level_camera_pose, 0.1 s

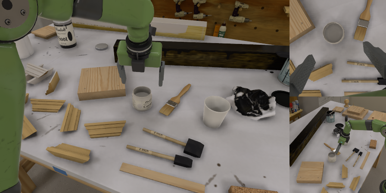R -9 346 501, 4 95 32, 99 0 -12, 104. Camera 504, 0 64 77, 100 0 0
R498587375504595532599500488104

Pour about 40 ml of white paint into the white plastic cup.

R497596383502594534600500495104
